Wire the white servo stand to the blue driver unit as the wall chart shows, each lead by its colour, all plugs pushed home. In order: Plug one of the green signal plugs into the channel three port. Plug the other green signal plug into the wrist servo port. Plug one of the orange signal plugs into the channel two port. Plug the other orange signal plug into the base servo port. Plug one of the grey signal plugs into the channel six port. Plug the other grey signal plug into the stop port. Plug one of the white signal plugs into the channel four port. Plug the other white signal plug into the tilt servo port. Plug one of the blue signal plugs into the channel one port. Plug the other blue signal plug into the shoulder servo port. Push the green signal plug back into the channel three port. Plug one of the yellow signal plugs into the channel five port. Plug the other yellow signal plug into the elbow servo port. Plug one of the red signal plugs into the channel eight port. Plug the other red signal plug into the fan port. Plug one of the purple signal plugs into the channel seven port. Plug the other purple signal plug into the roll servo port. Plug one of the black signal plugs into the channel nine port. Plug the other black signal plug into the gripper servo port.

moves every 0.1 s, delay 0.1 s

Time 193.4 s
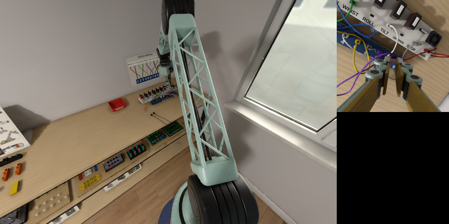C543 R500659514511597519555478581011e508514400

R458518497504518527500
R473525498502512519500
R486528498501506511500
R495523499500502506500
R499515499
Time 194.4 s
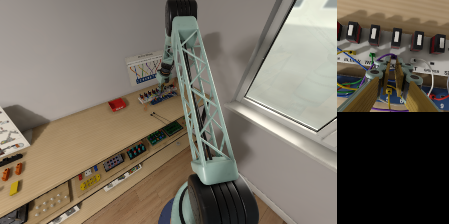C543 R480674513479594527581501559011e511517402

R499500500498500498500
R499500501496500496500
R499501501494500496500
R499500502495500496500
R500500501497500497500
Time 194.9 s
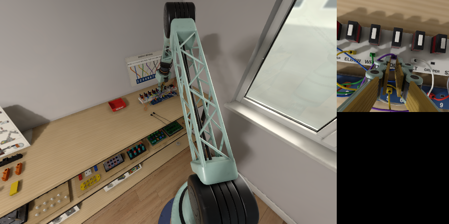C543 R480674513483596522580501559011e510519403

R500502500
R501504500
R500503500
R500503500
R500504500
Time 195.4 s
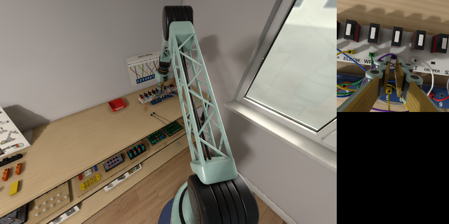C543 R480675513485597520580500559011e508521404

R500506500
R500509500
R500512500
R500514499
R501514498
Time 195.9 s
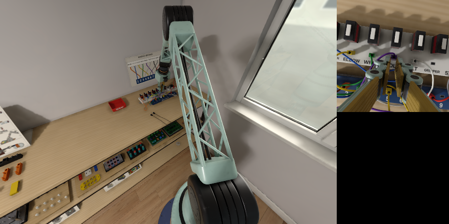C543 R479675514485597521581500559011e508521405

hold
hold
R500510499
hold
hold
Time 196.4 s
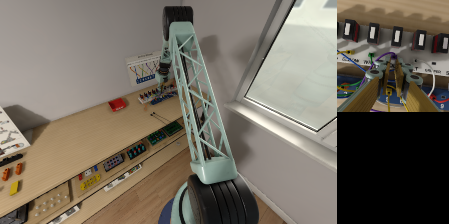C543 R479676514485597521581500559011e508522405

R500505499
R501501499
R501499499
R500497499
R499495500
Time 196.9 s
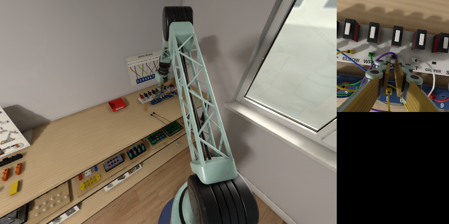C543 R480676513485597519580500559011e508522405

R500495500
R501497500
hold
R500500500
hold
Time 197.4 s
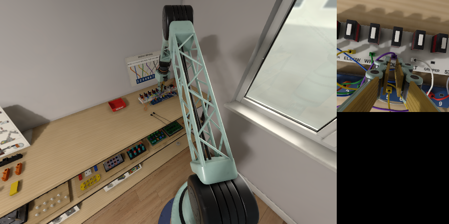C543 R480674513485597519580500559011e508521404

hold
hold
R500501500502500502500
R500501500504500504500
R500501499506500505500
R500501499507501506500
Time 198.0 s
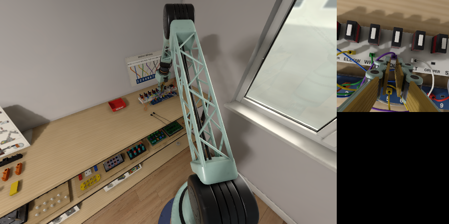C543 R479675513482596523581501559011e509520404

R501502499508501507500
R501502499508500507500
R501502499507500506500
R501502499506500506500
R501501499505500505500
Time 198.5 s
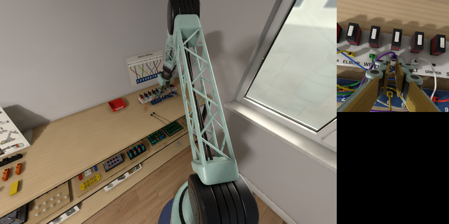C543 R480676513473589536581501558011e514515401

R501501500505500505500
R500501500504500503500
R501501500
R500502500
R500503500
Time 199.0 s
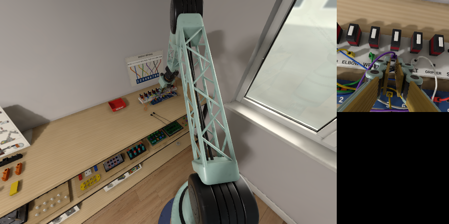C543 R480676512468585542581501558011e516515401

R499503500
R500503500
R500504500
R500505500
R500508500
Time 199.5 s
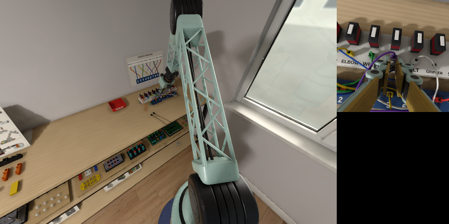C543 R480678513468585542581501558011e516515402

R500511500
R500512500
R500512500499500500500
hold
hold
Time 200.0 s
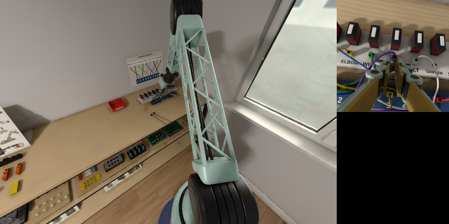C543 R480678513468584543581501558011e516516402

R500507500
R500503500
hold
R500503501
hold
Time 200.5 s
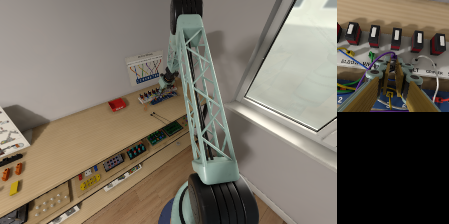C543 R480678512468585542581501558011e516515402

hold
R500500500
R500498500
R499497501498500499500
R499497501497500498500
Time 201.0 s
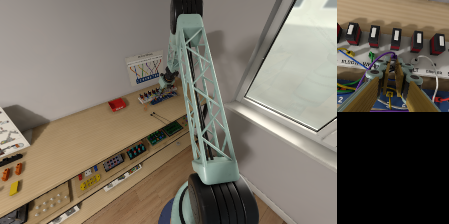C543 R480677512468585542581502558011e516515402

R498497501495499496500
R499497501495499495500
R499498501494500495500
R500500500494500495500
R501501500495500495500
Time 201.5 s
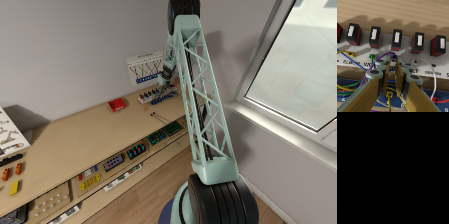C543 R479675513473590535581502559011e514516402

R501501500497500496500
hold
R500500500499500499500
hold
hold
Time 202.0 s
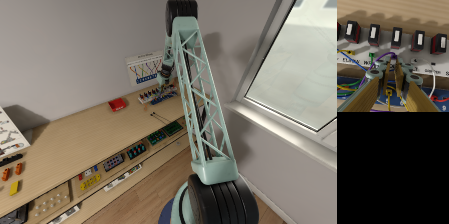C543 R480676513478593529581501559011e512517402

R500502500
R500503500
R500504500
R500503500
R500504500
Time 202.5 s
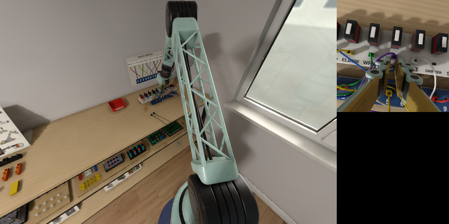C543 R480677513478593529581501559011e512518403

hold
hold
R500503500
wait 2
R500505499
R500508499
R500510499
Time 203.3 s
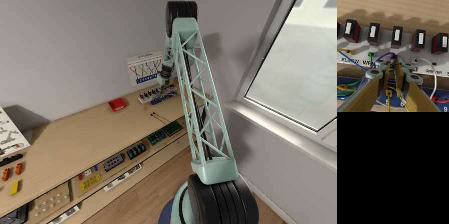C543 R480677513478593530581500559011e512518403

R500510499
R500510499
hold
R500510499499500500500
hold
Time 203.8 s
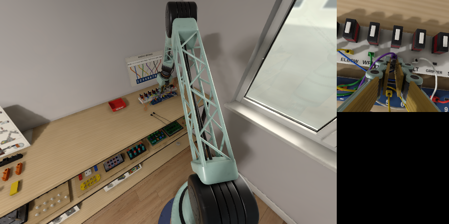C543 R480678513478593530581500559011e512518403

hold
R500505499
R500502499
R500500499
R500500499499500500510
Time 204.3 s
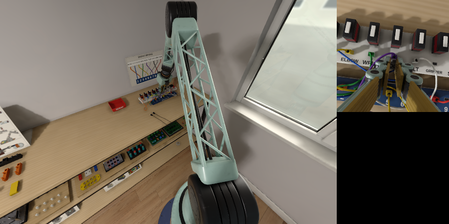C543 R480678513478593530581500559011e512518403

R500500499500500500509
hold
hold
hold
hold
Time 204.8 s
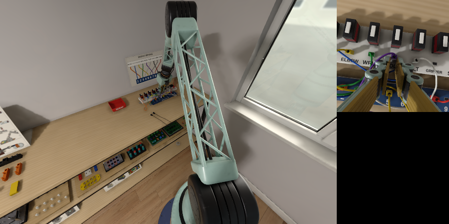C543 R480678513478593530581500559013e511518403

hold
R500499501
R500498501
R500497500
hold
R500500500
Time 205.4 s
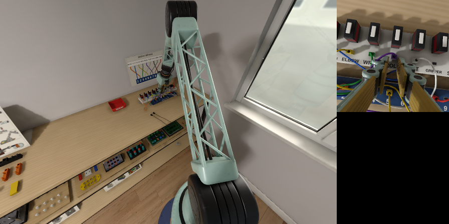C543 R480677513478593530581500559020e512518403

R500501501500500500490
R500500500500500500490
R500500500500500500490
R500500500500500500491
R500500500500500500494
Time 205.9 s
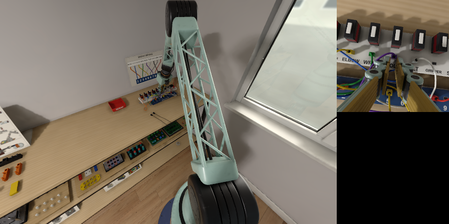C543 R480677513478593530581500559012e512518403

R500500500500500500494
R500501500500500500494
R500503500
R500505500
R500507500
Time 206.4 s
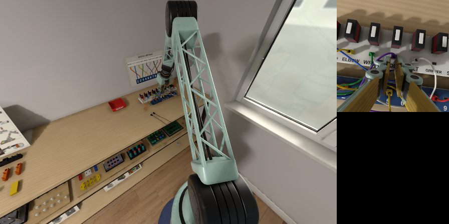C543 R480677513478593530581500559011e512518403

R500508500
hold
R500506500
hold
hold
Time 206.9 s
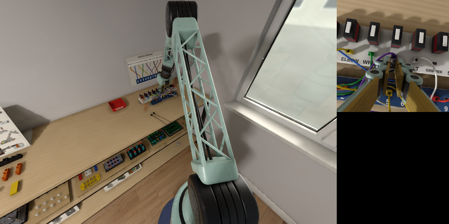C543 R480677513478593530581500559011e512518403

hold
R500503500
R500501500498500499510
R499501500499500499509
hold
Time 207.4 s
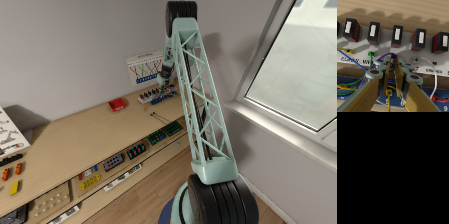C543 R480677513478593529581500559012e512518403

R500500500
R501499500
R502494498
R503484495500500501500
R507469490499501501500
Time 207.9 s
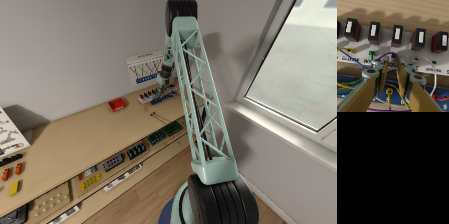C543 R480677512478593529581500559020e512517402

R510457484496504502500
R509454473488513508500
R506461464480522514500
R502476459473529518500
R497488457469532520500
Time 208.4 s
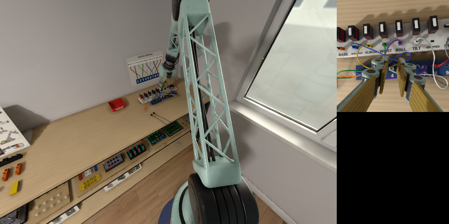C543 R484655499471594519591521536020e518502393

R495496459467534521500
R494498459467534522500
R494499460467534523500
R495499461468534524500
R495501461469535524500
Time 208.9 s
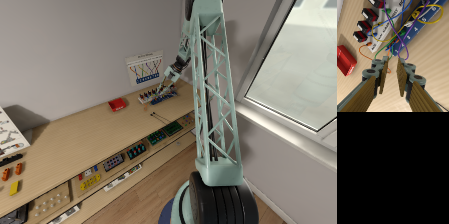C543 R481653477441581498573552456020e530502393

R495502462470536524500
R495504463473535523500
R495507464476535522500
R495510466479533521500
R496513468482531519500
